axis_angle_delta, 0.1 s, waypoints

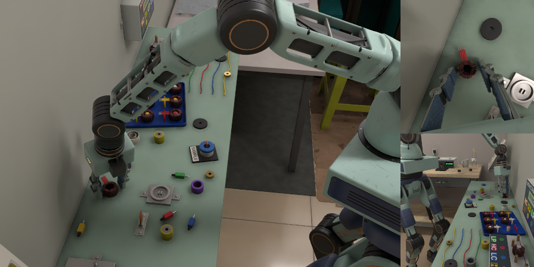R 559 330 31, 24 -9 -97, -34 -94 0, 49. Camera -100 834 933, 45 -59 -67, -79 -61 1

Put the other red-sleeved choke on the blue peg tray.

position: 0.0 0.0 0.1; gripper: 1.0
